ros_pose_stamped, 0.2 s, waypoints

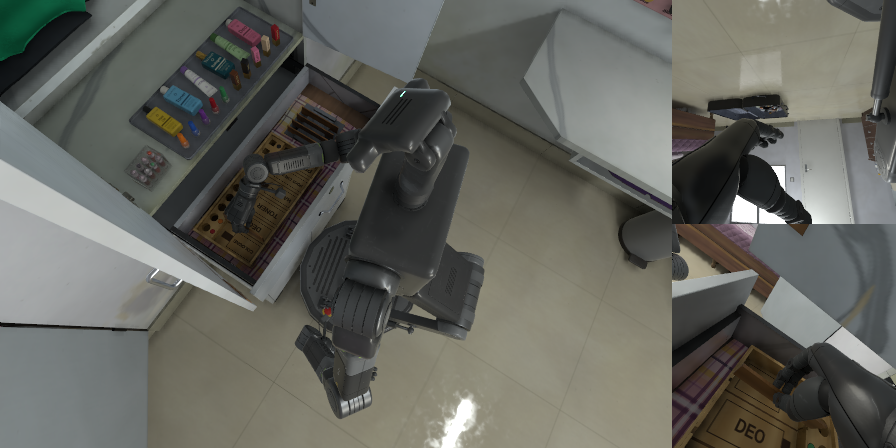R 436 59 640, -4 18 -98, 20 97 17, 1, tips 15 39 124, 23 55 125, 6 54 124, -10 43 56, -22 41 51. L -105 311 546, -92 -21 34, 40 -45 80, 96, tips 15 12 123, 21 -106 124, 4 -106 125, -13 -107 122, -28 -104 102. Base. Camera 117 309 1815, 4 -30 -95, -94 -34 7
right_pose: {position: {x: 0.4363, y: 0.0586, z: 0.6396}, orientation: {x: -0.096, y: -0.991, z: -0.090, w: 0.030}}
right_gripper: {position: 0.0006}
right_thumb: {thumb_x: 0.0148, thumb_y: 0.0387, thumb_z: 0.1243}
right_index: {index_x: 0.0230, index_y: 0.0545, index_z: 0.1249}
right_middle: {middle_x: 0.0058, middle_y: 0.0539, middle_z: 0.1245}
right_ring: {ring_x: -0.0101, ring_y: 0.0432, ring_z: 0.0559}
right_little: {little_x: -0.0217, little_y: 0.0414, little_z: 0.0511}
left_pose: {position: {x: -0.1050, y: 0.3107, z: 0.5456}, orientation: {x: 0.532, y: -0.218, z: -0.667, w: 0.474}}
left_gripper: {position: 0.0960}
left_thumb: {thumb_x: 0.0151, thumb_y: 0.0120, thumb_z: 0.1231}
left_index: {index_x: 0.0211, index_y: -0.1057, index_z: 0.1242}
left_middle: {middle_x: 0.0040, middle_y: -0.1062, middle_z: 0.1253}
left_ring: {ring_x: -0.0125, ring_y: -0.1069, ring_z: 0.1216}
left_little: {little_x: -0.0281, little_y: -0.1044, little_z: 0.1022}
base: {forward: 0.0000, left: 0.0000, turn_left: 0.000}

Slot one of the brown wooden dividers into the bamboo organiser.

right_pose: {position: {x: 0.4352, y: 0.0588, z: 0.6381}, orientation: {x: -0.096, y: -0.991, z: -0.086, w: 0.027}}
right_gripper: {position: 0.0002}
right_thumb: {thumb_x: 0.0151, thumb_y: 0.0497, thumb_z: 0.1204}
right_index: {index_x: 0.0220, index_y: 0.0494, index_z: 0.1230}
right_middle: {middle_x: 0.0055, middle_y: 0.0487, middle_z: 0.1227}
right_ring: {ring_x: -0.0102, ring_y: 0.0435, ring_z: 0.0557}
right_little: {little_x: -0.0210, little_y: 0.0405, little_z: 0.0520}
left_pose: {position: {x: -0.1050, y: 0.3110, z: 0.5455}, orientation: {x: 0.532, y: -0.218, z: -0.667, w: 0.474}}
